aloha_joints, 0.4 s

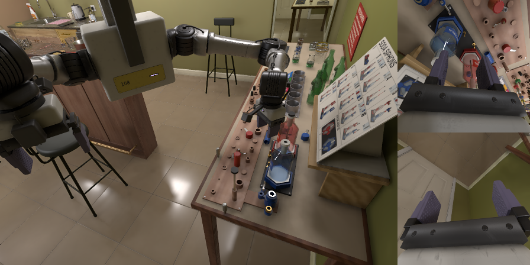R joints 120 39 -105 84 -68 97 -137, 567 -253 485, 0 0 -100, 0 100 0, 94. L joints 72 56 -71 104 81 -97 130, 513 320 250, 0 0 -100, -100 9 0, 52. Torso joints 456. Base. Camera 957 -108 751, -71 27 -65, 43 89 -10
[1.248, 0.979, -1.231, 1.811, 1.414, -1.685, 2.275, 0.55, 2.098, 0.688, -1.835, 1.459, -1.181, 1.698, -2.399, 1.00, 0.456, 0.000, 0.000, 0.000]

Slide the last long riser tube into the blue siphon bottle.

[1.283, 0.743, -1.274, 1.725, 1.378, -1.703, 2.420, 0.55, 2.098, 0.689, -1.835, 1.460, -1.181, 1.697, -2.399, 1.00, 0.456, 0.000, 0.000, 0.000]
